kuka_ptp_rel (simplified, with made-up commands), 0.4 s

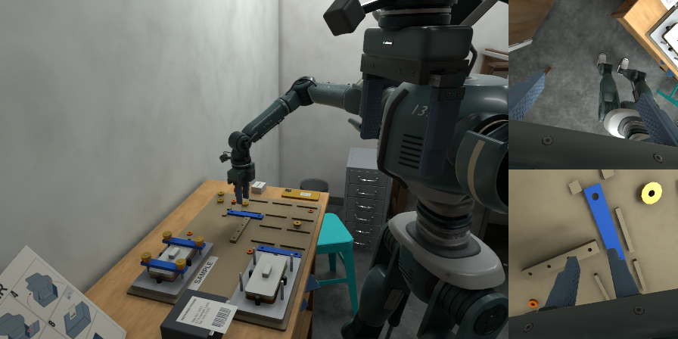R joints 92 72 -118 96 -93 64 -116, 413 -428 98, 0 -1 -100, -63 -78 1, 34. L joints 151 60 -110 104 -52 115 -133, 331 301 525, 0 0 -100, 0 -100 0, 110. Torso joints 491. Base. Camera 549 628 649, -16 -91 -39, -98 18 -3

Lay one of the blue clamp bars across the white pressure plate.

R: PTP_REL {A1 -1.89, A2 0.39, A3 0.21, A4 -4.69, A5 1.73, A6 -1.62, A7 -12.30}
